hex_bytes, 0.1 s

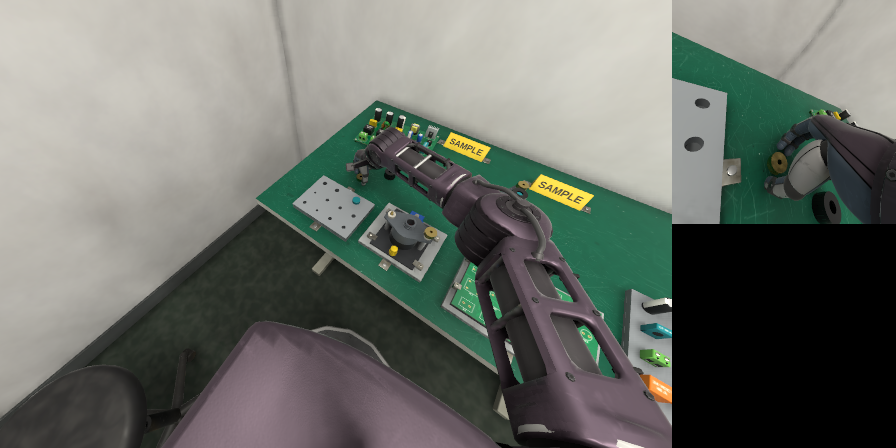R 75 485 482, 0 100 0, -21 0 98, 37, tips 13 15 104, 20 64 105, 5 64 106, -8 34 55, -18 33 50. Base. Camera 1251, 0 84 54, 100 0 0

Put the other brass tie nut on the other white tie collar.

8007F77FC8008008008C2800800800800800800800800800800800800800800800800800800
